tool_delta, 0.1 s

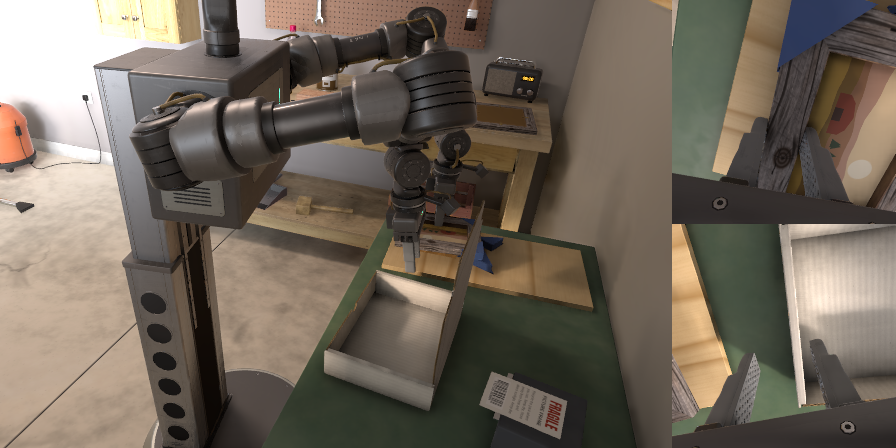R 179 563 831, 16 99 -5, -30 0 -95, 45. L 284 599 1076, 0 100 0, -20 0 -98, 29. Base. Camera 1525, 2 50 86, 100 -4 0

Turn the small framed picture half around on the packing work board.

R500500500 L521506499500501548471 B500500500
